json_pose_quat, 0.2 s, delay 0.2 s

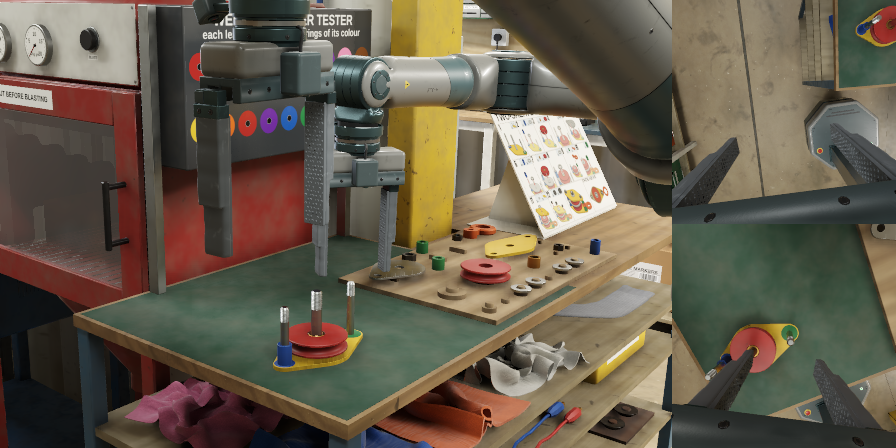R 572 43 123, 1 1 -100, -59 -81 -1, 85. L 408 418 282, 0 0 -100, 0 -100 0, 128. Base. Camera -68 985 474, 56 -79 -25, -81 -58 2
{"right": {"position": [0.572, 0.043, 0.123], "rotation": [0.005, -0.952, 0.307, -0.004], "gripper": 0.085}, "left": {"position": [0.408, 0.418, 0.282], "rotation": [0.001, 1.000, 0.000, -0.001], "gripper": 0.128}, "base": [0.000, 0.000, 0.000]}

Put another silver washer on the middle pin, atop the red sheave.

{"right": {"position": [0.528, -0.085, 0.132], "rotation": [0.003, -0.943, 0.334, 0.000], "gripper": 0.072}, "left": {"rotation": [0.000, 1.000, 0.000, 0.000]}}
